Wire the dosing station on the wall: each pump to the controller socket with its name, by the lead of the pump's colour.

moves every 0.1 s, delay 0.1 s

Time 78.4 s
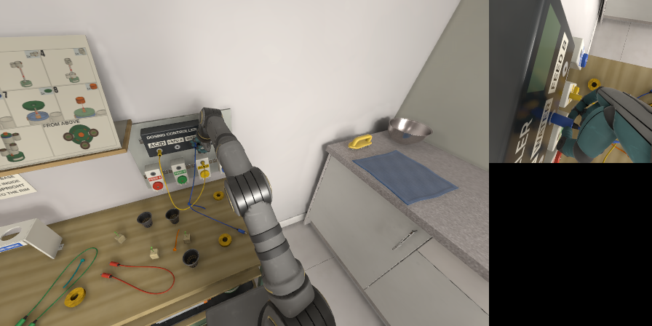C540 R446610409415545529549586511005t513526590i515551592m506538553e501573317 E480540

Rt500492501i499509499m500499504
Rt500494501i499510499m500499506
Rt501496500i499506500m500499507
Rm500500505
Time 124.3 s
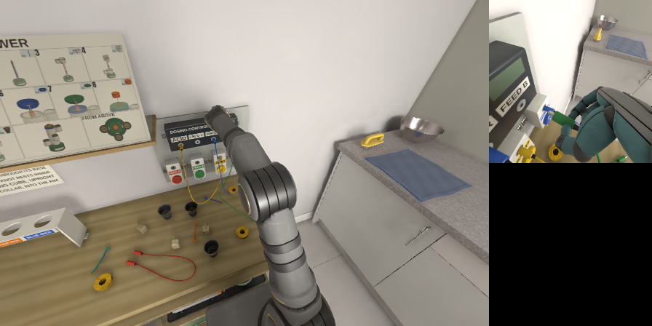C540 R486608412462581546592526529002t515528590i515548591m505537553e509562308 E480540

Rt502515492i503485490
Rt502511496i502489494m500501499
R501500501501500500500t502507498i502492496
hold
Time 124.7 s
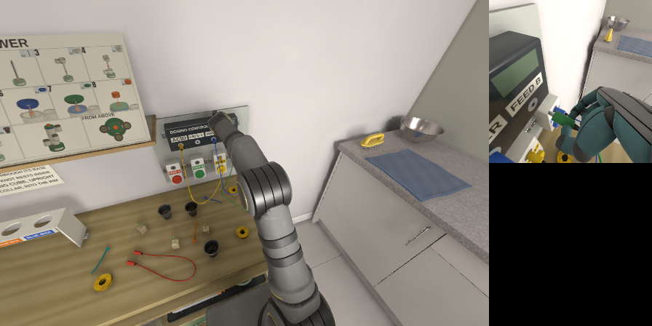C540 R485611416460579546591526533003t515528590i517548592m505538552e508564310 E480540

hold
R499500506499501499500i499491495
R498501513497501499500
R497501518496502499500
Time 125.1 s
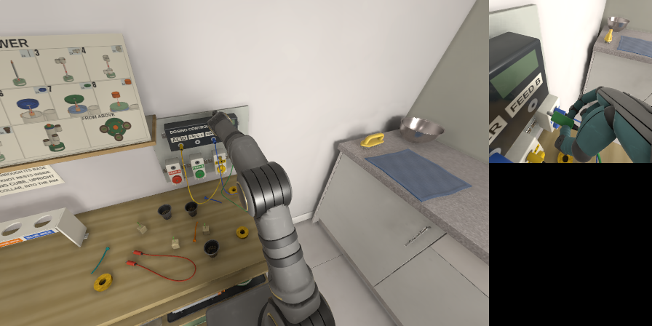C540 R485611416461579547591526533003t516527591i515548591m505538552e508565312 E480540

R497502518496502499500t501509496i502492496
R498501514497502499500i502492495m500499501
R498500510
R498500507
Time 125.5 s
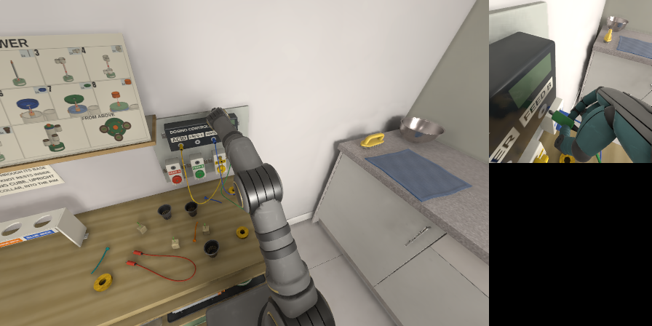C540 R484612421463582544592526530003t516527591i516548592m505538552e506572318 E480540

R499499506
R499498506
Rt501509496
R500498505t501511495i501490494
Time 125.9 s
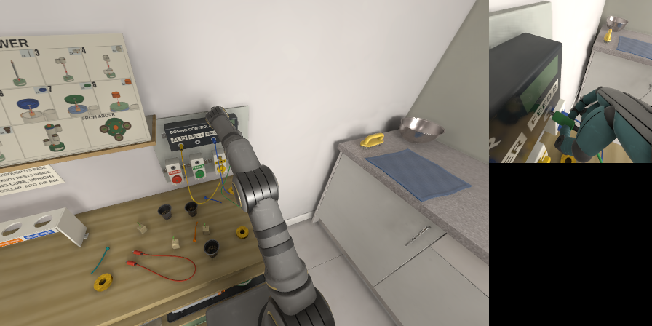C540 R483612423463582544592526529003t515527591i516548591m505537553e505575320 E480540

Rt502513494i502488493
Rt503515492i503487492
Rt503516491i503486491
Rt504518490i504484489
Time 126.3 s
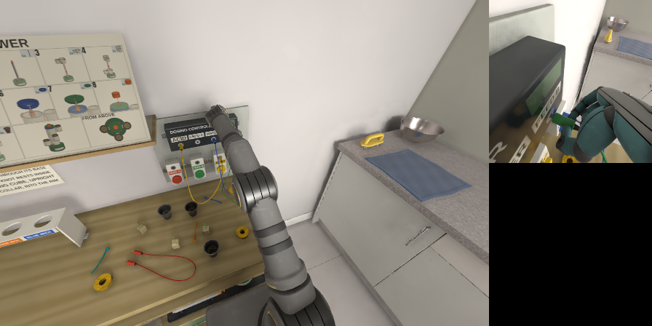C540 R483611424463582544592526529002t514528590i515548591m505537553e505575321 E480540

hold
Rt504518489i504483488
R500500503t504519489i504482488
R499500505t504520488i504482487
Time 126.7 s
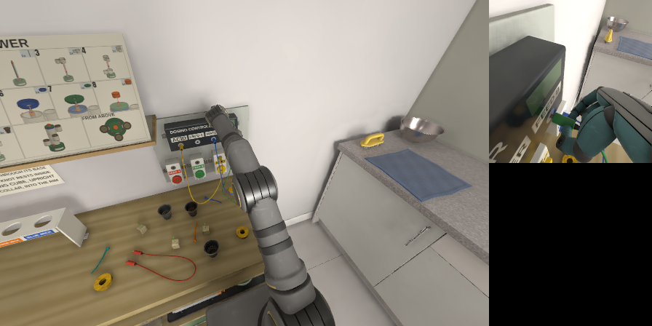C540 R483611424463582544592526529002t515528590i515548591m505537553e505576321 E480540

R498500507
R498500508
R498500509
R498500508
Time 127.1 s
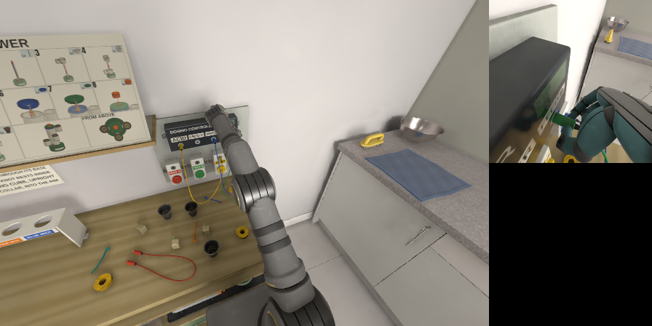C540 R483611426463582544592526529002t514529590i515548591m505537553e504579323 E480540

R498500508
hold
R499500504t504519488
R501501501
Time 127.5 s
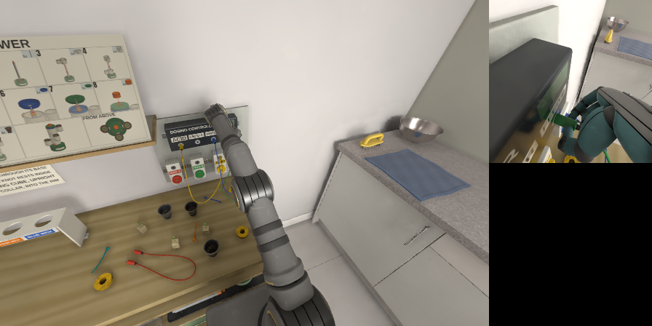C540 R482611427463582544592526529002t512529590i515549591m505537553e504581325 E480540

R501501499500499500500
R502501497
hold
hold
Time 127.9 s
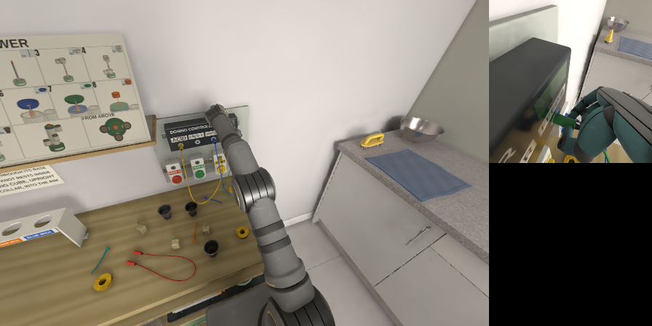C540 R483611425463582544592526529002t513529590i516548591m505537553e505578322 E480540

Rt503515491i503484490m500501499
Rt502511494i502488493
Rt502508496i502491495
Ri501491495
